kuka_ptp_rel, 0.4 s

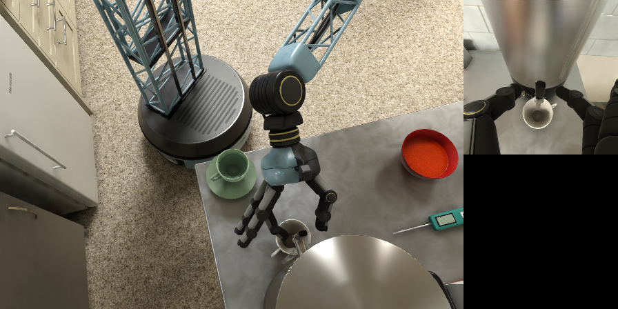R joints -21 100 -85 111 149 52 27, 730 -490 1049, 58 -60 -55, -72 -70 1, 59, tips 0 -45 176, 30 122 159, 0 37 178, -30 122 159. Torso joints 669. Camera 697 -660 1749, -23 31 -92, 85 52 -4

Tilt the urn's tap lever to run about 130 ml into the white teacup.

PTP_REL {A1 0.48, A2 0.07, A3 -0.23, A4 -0.87, A5 -0.29, A6 -0.26, A7 0.42}
GRIP(44.6)
SET_thumb({thumb_x 0.0, thumb_y 5.1, thumb_z 0.0})
SET_middle({middle_x 0.0, middle_y -5.6, middle_z 0.0})
